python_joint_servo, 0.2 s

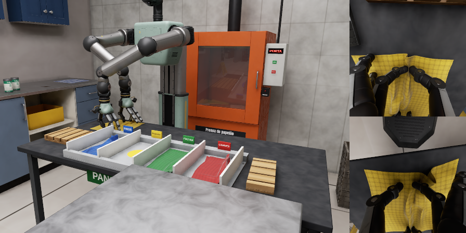R joints 84 3 -124 104 -58 -14 90, 363 2 10, 0 0 -100, -15 99 0, 18, tips 0 -19 145, 23 100 131, 0 17 146, -23 102 130. L joints 82 5 -118 71 -60 0 -104, 543 29 8, 1 0 -100, 15 -99 0, 0, tips 0 11 143, 23 -77 145, 0 -6 144, -23 -78 145. Torso joints 817. Base. Camera 1484 1253 460, -77 -59 -25, -61 79 1
right.servo_j([1.469, 0.060, -2.156, 1.811, -1.013, -0.239, 1.568])
right.gripper.move(0.018)
right.move_thumb(0.000, -0.019, 0.145)
right.move_index(0.023, 0.100, 0.131)
right.move_middle(0.000, 0.017, 0.146)
right.move_ring(-0.023, 0.102, 0.130)
left.servo_j([1.423, 0.094, -2.052, 1.232, -1.056, 0.008, -1.816])
left.gripper.move(0.000)
left.move_thumb(0.000, 0.011, 0.143)
left.move_index(0.023, -0.077, 0.145)
left.move_middle(0.000, -0.006, 0.144)
left.move_ring(-0.023, -0.078, 0.145)
torso.move(0.817)
base.move(0.000, 0.000, 0.000)

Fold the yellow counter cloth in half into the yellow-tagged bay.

right.servo_j([1.465, 0.061, -2.158, 1.808, -1.008, -0.241, 1.564])
right.gripper.move(0.030)
right.move_thumb(0.000, -0.025, 0.145)
right.move_index(0.023, 0.103, 0.128)
right.move_middle(0.000, 0.025, 0.147)
right.move_ring(-0.023, 0.103, 0.129)
left.servo_j([1.422, 0.093, -2.053, 1.229, -1.056, 0.009, -1.817])
left.move_thumb(0.000, -0.001, 0.137)
left.move_middle(0.000, 0.012, 0.135)
